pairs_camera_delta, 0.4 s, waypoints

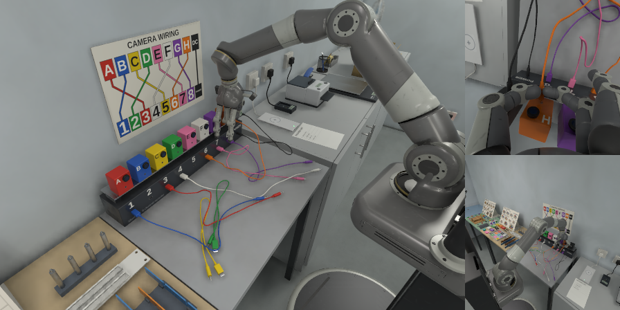R 8 -140 1122, 10 68 73, -46 68 -57, 2, tips 0 -15 158, 30 94 176, 0 10 161, -30 94 176. Base. Camera 1558, 1 -80 -60

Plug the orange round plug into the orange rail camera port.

position x=-5 y=-4 z=+4 rotation rx=+0.0 ry=+0.2 rz=+0.0 grip=-2 thumb thumb_x=+0 thumb_y=+17 thumb_z=-12 index index_x=+0 index_y=+0 index_z=+0 middle middle_x=+0 middle_y=-28 middle_z=-22 ring ring_x=+0 ring_y=+0 ring_z=+0 | base forward=+0 left=+0 turn_left=+0.0
